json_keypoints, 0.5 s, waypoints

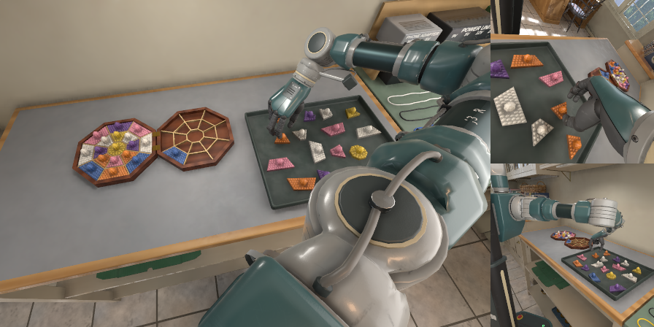R 316 -444 860, 1 0 -100, 11 99 0, 36, tips 15 21 124, 24 73 126, 6 72 125, -10 40 66, -22 39 59. Base. Head -46 57. Camera 99 -56 1344, 37 -39 -84, -72 -69 0
{"arm": {"points": [315.4, -444.0, 979.9, 313.3, -471.8, 859.8, 319.4, -416.0, 859.9], "thumb": [14.9, 21.4, 124.0], "index": [24.0, 72.5, 125.7], "middle": [5.9, 72.5, 125.1], "ring": [-9.9, 40.0, 66.2], "little": [-21.6, 39.5, 59.1]}, "base": [0.0, 0.0, 0.000], "head": [-0.804, 0.999]}

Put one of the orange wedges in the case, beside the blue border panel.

{"arm": {"points": [315.2, -444.8, 955.3, 313.7, -467.6, 835.3, 318.6, -421.8, 835.3], "thumb": [15.0, 26.8, 124.0], "index": [24.0, 64.5, 125.2], "middle": [5.9, 64.5, 125.1], "ring": [-9.9, 40.1, 65.7], "little": [-21.3, 39.4, 58.5]}, "head": [-0.803, 0.998]}
